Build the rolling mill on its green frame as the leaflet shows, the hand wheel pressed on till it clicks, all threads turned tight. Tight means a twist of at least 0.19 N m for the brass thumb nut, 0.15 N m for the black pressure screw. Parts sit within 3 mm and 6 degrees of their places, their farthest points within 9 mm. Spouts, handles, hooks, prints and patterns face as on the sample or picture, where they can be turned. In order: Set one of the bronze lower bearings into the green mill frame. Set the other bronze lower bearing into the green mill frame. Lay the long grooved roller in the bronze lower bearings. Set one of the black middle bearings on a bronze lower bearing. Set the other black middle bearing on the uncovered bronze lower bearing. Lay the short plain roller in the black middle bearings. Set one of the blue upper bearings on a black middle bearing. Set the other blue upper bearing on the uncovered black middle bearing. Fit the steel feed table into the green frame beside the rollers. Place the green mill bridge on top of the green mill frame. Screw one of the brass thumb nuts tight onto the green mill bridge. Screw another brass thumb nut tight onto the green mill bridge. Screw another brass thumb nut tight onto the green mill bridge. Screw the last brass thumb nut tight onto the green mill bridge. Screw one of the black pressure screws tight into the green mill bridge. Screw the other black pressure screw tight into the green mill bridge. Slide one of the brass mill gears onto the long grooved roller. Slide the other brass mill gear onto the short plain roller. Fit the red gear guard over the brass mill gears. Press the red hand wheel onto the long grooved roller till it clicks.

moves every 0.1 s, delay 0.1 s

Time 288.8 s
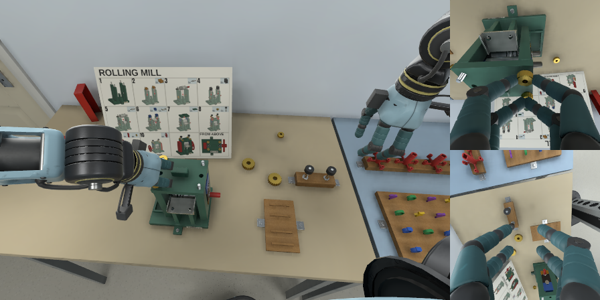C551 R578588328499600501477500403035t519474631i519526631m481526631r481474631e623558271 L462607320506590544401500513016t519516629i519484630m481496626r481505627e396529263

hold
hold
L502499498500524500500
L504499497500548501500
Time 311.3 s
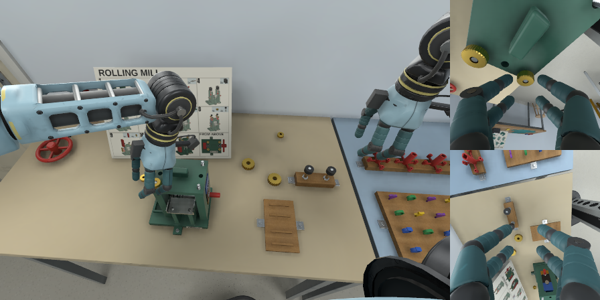C551 R578588328499600501477500403035t519474631i519526631m481526631r481474631e623558271 L458608314463590477551500414034t519525631i519475631m481476631r481525631e418541283

L500499498t500489500i500512500m500511500r500488500
Lt500489500m500511500
Lt500492497i500513495m500512496r500488495
Lt500481490i500531482m500528484r500472484
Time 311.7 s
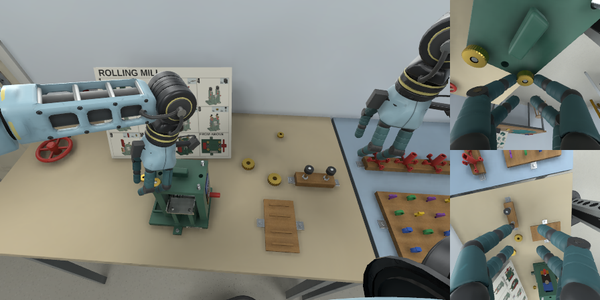C551 R578588328499600501477500403035t519474631i519526631m481526631r481474631e623558271 L458608314462590478551500414021t519518632i519481632m481485631r481515631e418541283

Lt500469481i500545465m500539469r500461469
Lt500468479i500546462m500534471r500466471
Lt500465478i500547461m500534471r500466471
Lt501466479
hold
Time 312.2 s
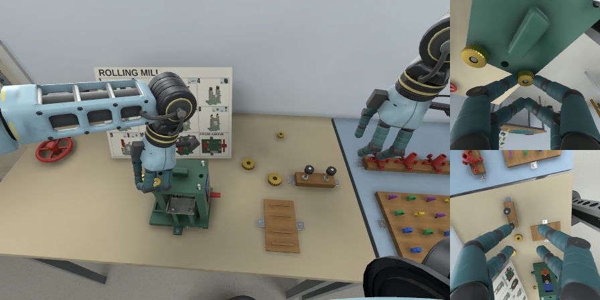C551 R578588328499600501477500403035t519474631i519526631m481526631r481474631e623558271 L458608314462590478550500414017t518517629i519484630m481495626r481504625e418541283

L500498499500499500500
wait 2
L500499500500511500500
L500499501500521500500
L500498501500521500500
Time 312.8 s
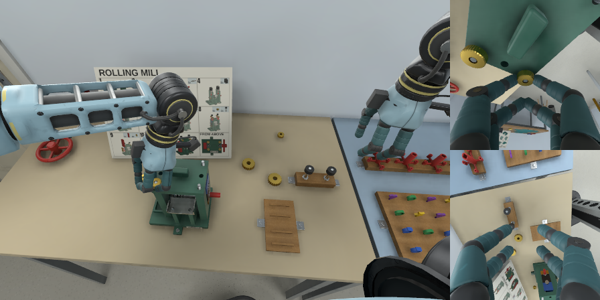C551 R578588328499600501477500403035t519474631i519526631m481526631r481474631e623558271 L458608314461590480546500411017t519517629i519484630m481495626r481504626e418541283

hold
hold
hold
Lt498467480
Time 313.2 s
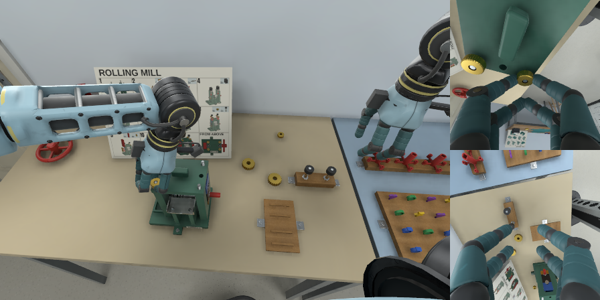C551 R578588328499600501477500403035t519474631i519526631m481526631r481474631e623558271 L458608315458590486532500405016t520516629i519484630m481495626r481504626e418540283

hold
hold
L499498500501511500500
L499498501501521500500
L499498501500521500500
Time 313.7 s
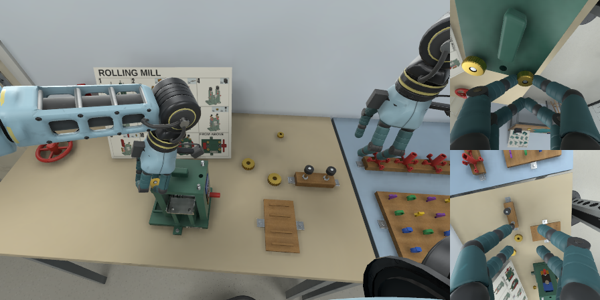C551 R578588328499600501477500403035t519474631i519526631m481526631r481474631e623558271 L458608315457590488527501404016t519516629i519484630m481495626r481504626e418540282

hold
hold
hold
hold
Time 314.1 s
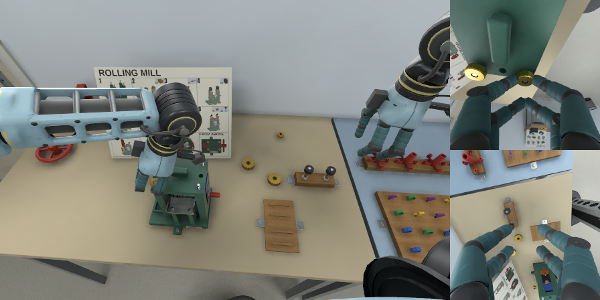C551 R578588328499600501477500403035t519474631i519526631m481526631r481474631e623558271 L458608316456589495513500401016t519516629i519484630m481495626r481504626e417539282

hold
Lt500482493i500528485m500519488r500481488
Lt500501500i500501500m500499500r500499500
L499499499t500502500i500498500m500498500r500502500
Lt500504500i500496500m500496500r500504500
Lt499506500i500494499m500491501r500511501
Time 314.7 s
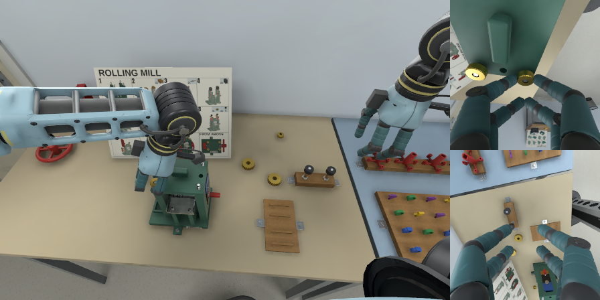C551 R578588328499600501477500403035t519474631i519526631m481526631r481474631e623558271 L458608316456590495512500401021t519519630i519482631m481492627r481507626e417539282

Lt499508501i500493500m500487503r500513503
Lt499504501i500495500m500487504r500513504
Lt500501501m500490503r500510503
Lm500494502
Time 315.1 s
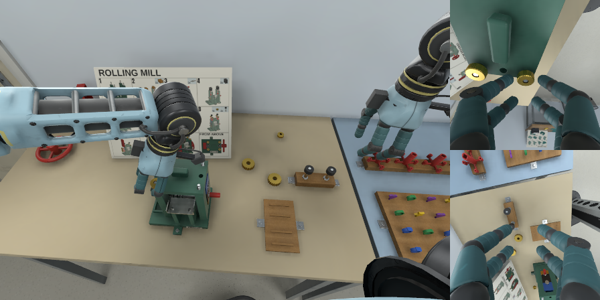C551 R578588328499600501477500403035t519474631i519526631m481526631r481474631e623558271 L458608316456590495512500401034t518526630i519476631m481480630r481519629e417539282

Lr500504501
Lm500498501
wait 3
L499489499
L499477500500498499500e500486497
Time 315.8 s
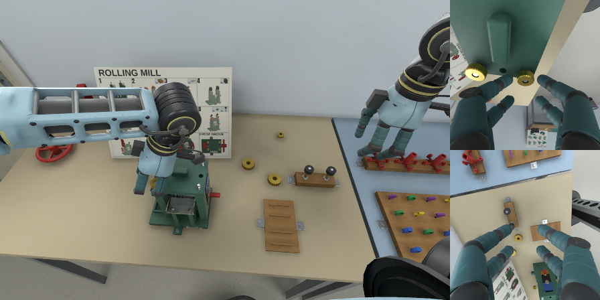C551 R578588328499600501477500403035t518474631i519526631m481526631r481474631e623558271 L458608316456590495512500401034t519525631i519475631m481475631r481524631e417539282

L500459505501491499500e505472495
L501449512501481498500e513464495
L503456525500471498500e526471501
L504475536500463499500
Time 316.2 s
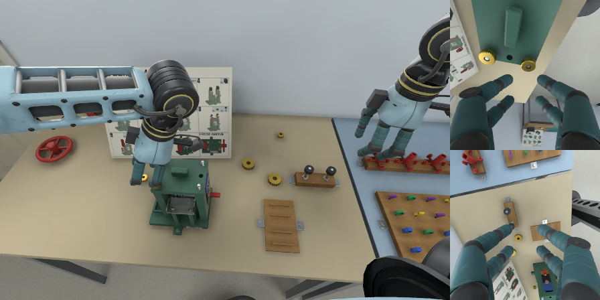C551 R578588328499600501477500403035t519474631i519526631m481526631r481474631e623558271 L458598317457590492520501402034t519525631i519475631m481475631r481524631e418532281

L504507536500462500500
L503533530500465501500
L501542518500475501500
L500538508
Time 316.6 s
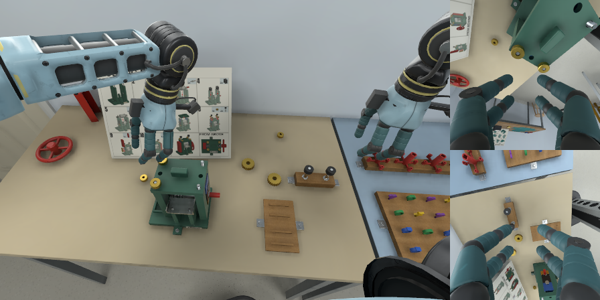C551 R578589328499600501477501403035t519474631i519526631m481526631r481474631e623558271 L459596328465590475556499417034t519525631i519475631m481475631r481524631e428533284

L499529501
L500521498
hold
L500506499
